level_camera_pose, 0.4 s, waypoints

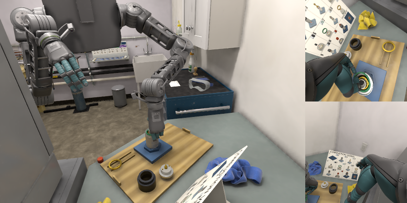R -238 156 516, 33 94 1, 43 -14 -89, 96, tips 15 -12 123, 21 106 124, 4 106 125, -13 107 122. L -31 461 634, -7 88 47, -12 -47 87, 4, tips 17 -33 106, 18 -61 108, 6 -43 74, -10 -41 66. Base. Camera 589, -3 43 90, 100 7 0
R441539379533594501543486411096t500500500i500500500m500500500r500500500 L492615408493588547488453587004t500500500i500500500m500500500r500500500 B500500500

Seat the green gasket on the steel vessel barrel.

L492616409493588547488453587004i500499500m500500499
